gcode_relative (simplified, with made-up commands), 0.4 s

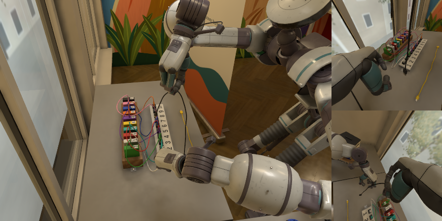R 681 272 430, 0 0 -100, 71 71 0, 0, tips 26 49 134, 30 64 136, 9 56 78. L 694 352 145, -19 -32 -93, -82 58 -4, 9, tips 24 -37 133, 26 -79 136, 9 -54 93. Base. Camera 811 942 880, -12 -78 -61, -99 15 0

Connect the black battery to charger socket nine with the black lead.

T1 G91 G1 X1.9 Y2.8 Z-0.1 A0.0 B0.0 C3.8 S0.0
T2 G91 G1 X0.2 Y-5.9 Z1.5 A0.0 B0.0 C-4.5 S9.1
